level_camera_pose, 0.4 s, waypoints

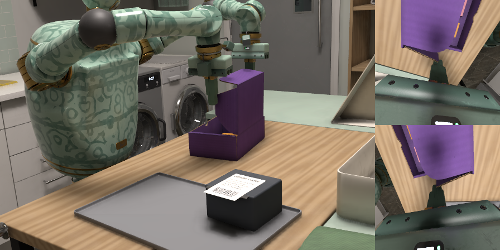R 53 279 1258, 3 100 8, 87 1 -49, 0. L 184 278 1500, -5 100 -8, -88 -1 48, 0. Base. Camera 459, -2 26 96, 100 6 0
R513570564503600508587501451000 L546570625495600492412499548000 B500500500

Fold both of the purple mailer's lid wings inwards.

R516570572510598519587501451000 L541570619489598481412499548000
